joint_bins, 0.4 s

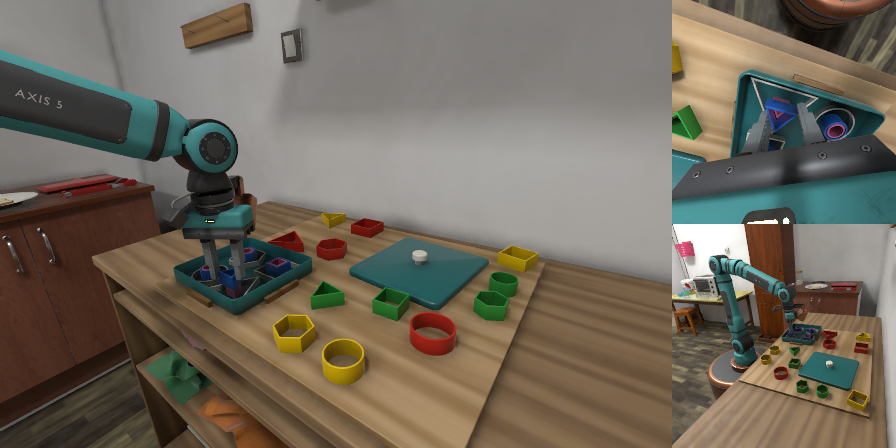R joints 2 -10 122 0 67 -39, 529 -18 65, 1 0 -100, -60 80 -1, 37. Base. Camera 304 -543 340, 65 68 -34, 71 -70 -5

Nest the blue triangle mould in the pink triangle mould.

128 130 132 128 122 128 77 128 128 128
